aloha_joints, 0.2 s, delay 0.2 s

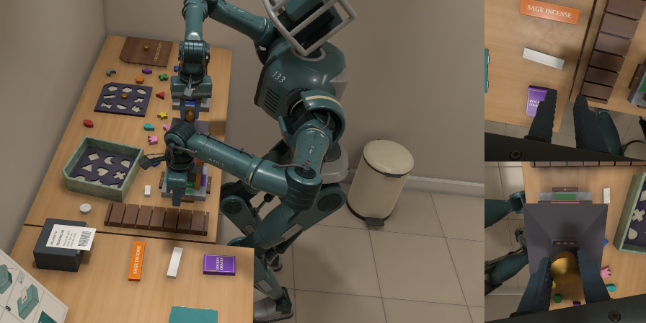R joints 116 1 -94 86 -63 89 -8, 374 85 287, -1 0 -100, 100 4 -1, 29. L joints 120 69 -113 106 102 -91 25, 422 350 219, 0 -1 -100, -18 -98 1, 21. Torso joints 341. Base. Camera 509 1291 1223, -19 -72 -67, -98 15 12
[2.089, 1.198, -1.975, 1.856, 1.776, -1.591, 0.445, 0.19, 2.029, 0.011, -1.633, 1.505, -1.105, 1.547, -0.135, 0.26, 0.341, 0.000, 0.000, 0.000]

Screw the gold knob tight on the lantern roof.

[2.088, 1.198, -1.975, 1.855, 1.775, -1.590, 0.444, 0.19, 2.120, -0.004, -1.740, 1.501, -0.998, 1.466, 0.687, 0.00, 0.341, 0.000, 0.000, 0.000]
